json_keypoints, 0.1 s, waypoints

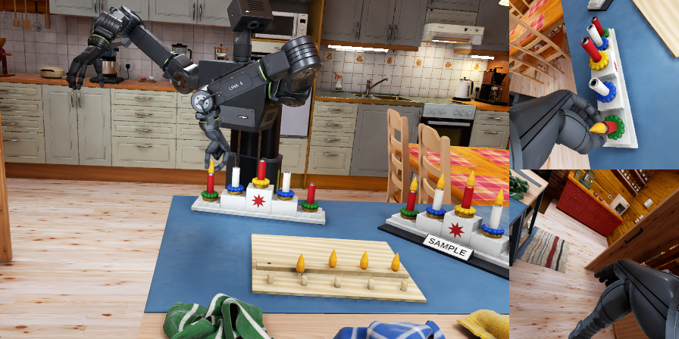R 494 -283 336, 0 0 -100, 100 0 0, 81, tips 13 -10 103, 18 89 104, 3 90 105, -11 90 102, -24 88 86. L 404 93 128, 28 -24 -93, 71 -59 37, 14, tips 13 -25 104, 20 -52 105, 5 -52 105, -9 -36 47, -18 -35 42. Base. Camera 1519 724 480, -88 -39 -26, -42 91 7
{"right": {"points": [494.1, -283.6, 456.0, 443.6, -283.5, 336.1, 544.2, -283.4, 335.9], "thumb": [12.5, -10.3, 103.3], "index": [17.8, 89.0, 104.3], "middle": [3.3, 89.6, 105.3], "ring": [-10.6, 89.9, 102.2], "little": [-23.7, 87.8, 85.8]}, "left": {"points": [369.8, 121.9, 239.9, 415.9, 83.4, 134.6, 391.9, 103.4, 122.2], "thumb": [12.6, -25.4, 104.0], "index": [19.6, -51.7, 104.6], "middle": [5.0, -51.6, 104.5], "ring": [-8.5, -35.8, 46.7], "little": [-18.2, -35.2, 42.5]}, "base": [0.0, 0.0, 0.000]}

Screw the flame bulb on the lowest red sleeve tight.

{"right": {"points": [493.7, -283.0, 456.2, 443.3, -283.0, 336.2, 543.9, -283.0, 336.2]}, "left": {"points": [359.8, 102.8, 239.7, 421.0, 87.1, 135.7, 385.1, 96.3, 120.9], "thumb": [12.6, -21.7, 104.3], "index": [19.5, -55.8, 104.9], "middle": [5.0, -55.1, 104.4], "ring": [-8.6, -36.0, 46.5], "little": [-17.6, -34.3, 43.2]}, "base": [-0.1, 0.3, -0.001]}
